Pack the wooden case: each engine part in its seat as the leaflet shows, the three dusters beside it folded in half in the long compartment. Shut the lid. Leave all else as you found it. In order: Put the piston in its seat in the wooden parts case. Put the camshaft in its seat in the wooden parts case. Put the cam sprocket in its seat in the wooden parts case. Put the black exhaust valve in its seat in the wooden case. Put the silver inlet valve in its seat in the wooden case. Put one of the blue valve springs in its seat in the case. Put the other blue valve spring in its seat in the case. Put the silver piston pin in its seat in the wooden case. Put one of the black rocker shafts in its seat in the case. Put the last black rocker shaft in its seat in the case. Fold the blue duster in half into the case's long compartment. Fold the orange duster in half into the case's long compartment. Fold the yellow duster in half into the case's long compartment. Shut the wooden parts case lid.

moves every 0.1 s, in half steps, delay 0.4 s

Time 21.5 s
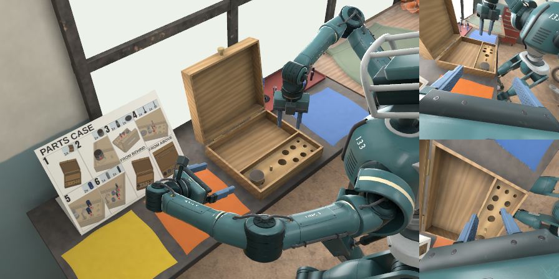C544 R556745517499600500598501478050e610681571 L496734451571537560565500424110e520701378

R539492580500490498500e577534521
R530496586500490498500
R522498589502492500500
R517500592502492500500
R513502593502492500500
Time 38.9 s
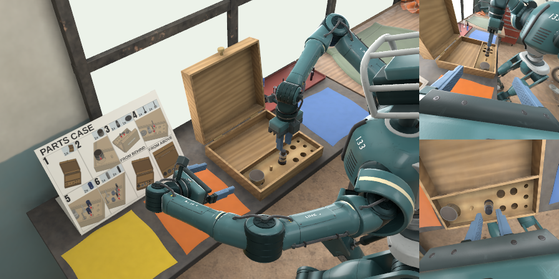C544 R551750500500600500576500565030e593681559 L496734450571537560565500424110e520701378

R546498585
R546500587
R546500587e591528542
R544498587e592528534
R542496586500500500503
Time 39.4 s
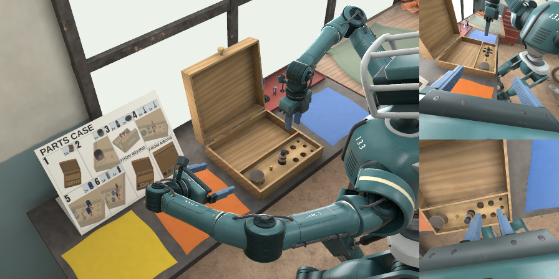C544 R560745517500600500576500565033e610681572 L496734450571537560565500424110e520701378

R540498586
R532500586
R509504584
R486506580
R463508578e492502501
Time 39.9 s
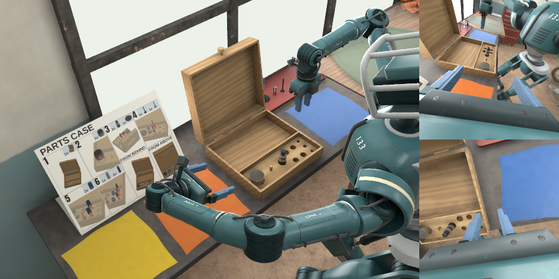C544 R573745542499600500576501565036e634690582 L496734450571537560565500424110e520701378

R449510576e473492499
R440512574
R436514573
R434512573
R434512573
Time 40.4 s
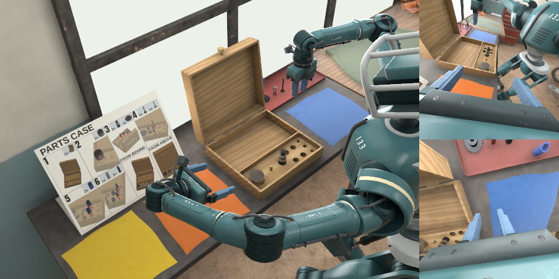C544 R571746564500600500576500565036e644697585 L496734451571537560565500424110e520701378

R434514571
R437520566e439502489
R450536548e447504489
R463552531
R475554517
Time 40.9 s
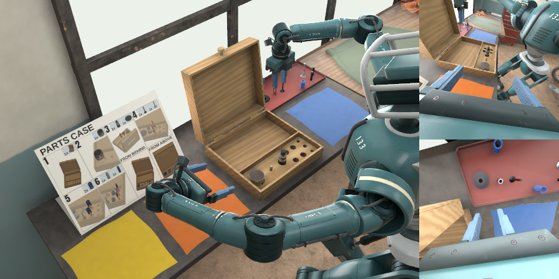C544 R555750584500600500576500565036e631696584 L496734451571538560565500424110e520701378

R483546507
R490528502
R496514499
hold
hold
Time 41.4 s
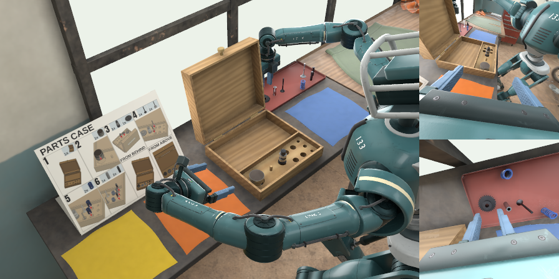C544 R545761594500600500576500565036e619699582 L496734451571537560565500424110e520701378

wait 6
R500502500
R498506500
R498514500
R498522498500498500500
R498526498
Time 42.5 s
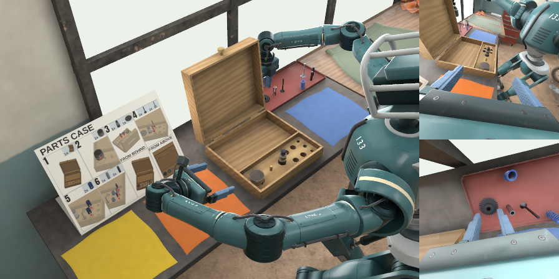C544 R544764594500600500576500565036e618701582 L496734451571537560565500424110e520701378

R498528498
R498528500
R500528500
R500522500
R500516500
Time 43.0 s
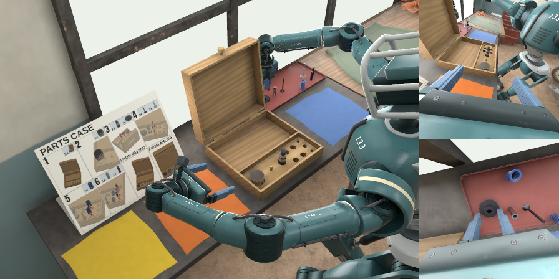C544 R544767594500600500576500565036e617702583 L496734451571537560565500424110e520701378

R500508500
R500504500
hold
hold
R500500500500500500478
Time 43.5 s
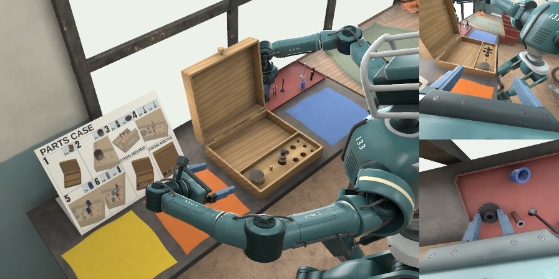C544 R544774594500600500576500565036e616705583 L496734451571537560565500424110e520701378

hold
hold
hold
hold
hold
hold
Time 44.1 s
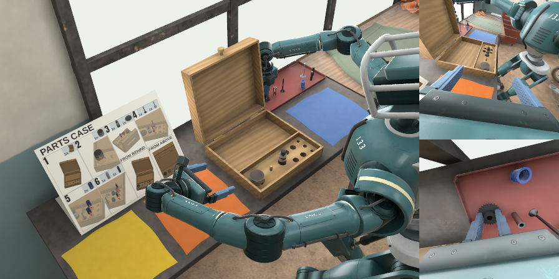C544 R544774594500600500576500565026e616705583 L496734451571537560565500424110e520701378

hold
R500492500
R502480502
R502458502
R506440499
R511430492500502498500
R519434484
R531446470e533470502
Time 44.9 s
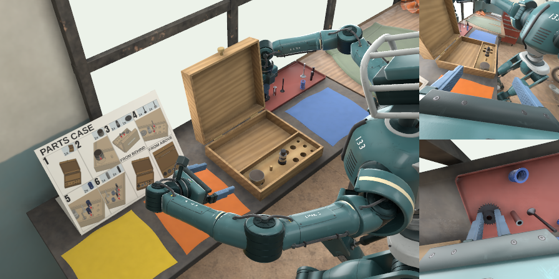C544 R544772594500600500576500565025e617705583 L496734451571537560565500424110e520701378

R542462454
R550474442
R556480437
R557482435
R559484432
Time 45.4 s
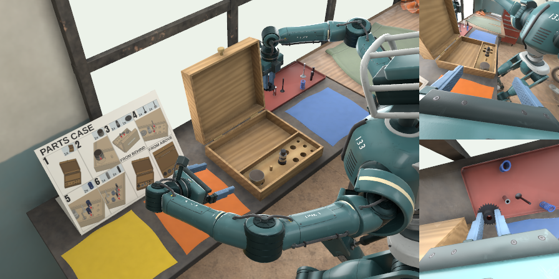C544 R549756589500600500576500565025e622698583 L496734451571537560565500424110e520701378

R559484432
R559484432
R557484433e541498501
R555484433e532494498
R542486431
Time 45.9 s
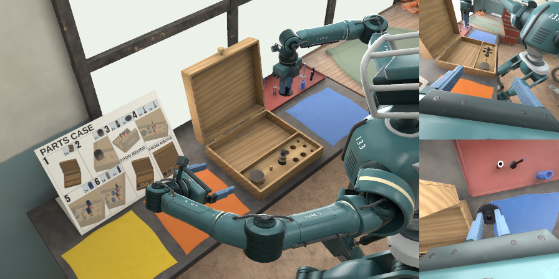C544 R564751572500600501576500565025e636697585 L496734451571537560565500424110e520701379

R524488431
R499492429
R478494427
R462498426e428460483
R454500425e420458476
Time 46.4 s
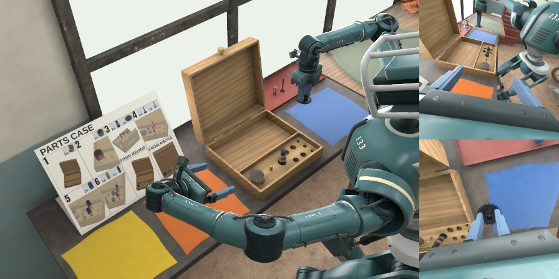C544 R577747554500600500576500565025e645697585 L496734451571537560565500424110e520701379

R450498426e417462470
R450498426e419470466
R450498426e420474462
R450500424e421476457
R450498424e424480453
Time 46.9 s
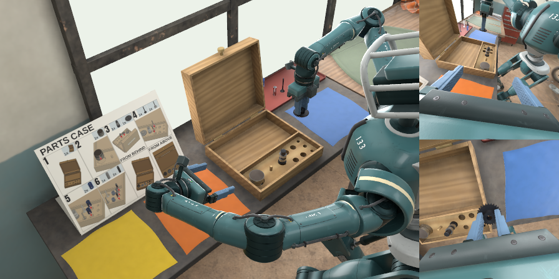C544 R569746535501600500576499565025e629688581 L496734451571537560565500424110e520701378

R450500426e428484448
R450498426e431488445
R450498426e435490443
R450500428e439494442
R453504429e443500441
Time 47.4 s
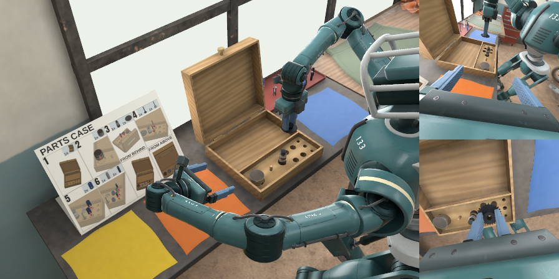C544 R555745515501600500576499565025e607681570 L496734451571537560565500424110e520701378

R461516440e450506450
R471532454e461514462
R483552475e470522479
R492564487e478526492
R497558496e486524499
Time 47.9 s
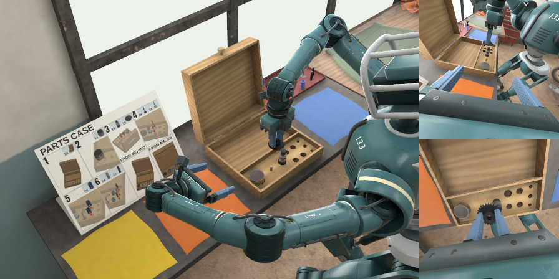C544 R542746496501600500576499565025e590679554 L496734451571537560565500424110e520701378

R500544500e490518500
R502526500
R502512500
hold
hold
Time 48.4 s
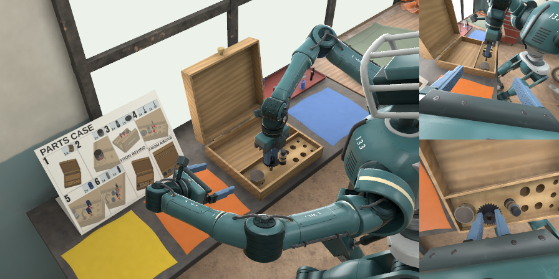C544 R539759491501600500576500565025e582684549 L496734451571537560565500424110e520701378

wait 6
R500502500
R500504500
R500506500
R500506500
R500506500
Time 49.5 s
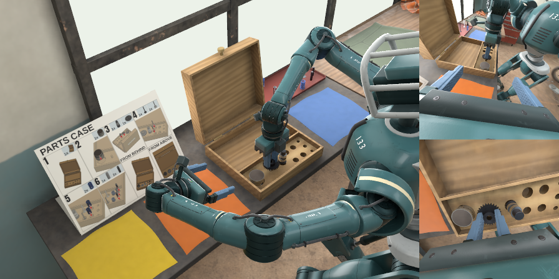C544 R539762491501600500576500565025e581686549 L496734451571537560565500424110e520701378

R502506500
R502506500
R500506500
R500506500
R500506500
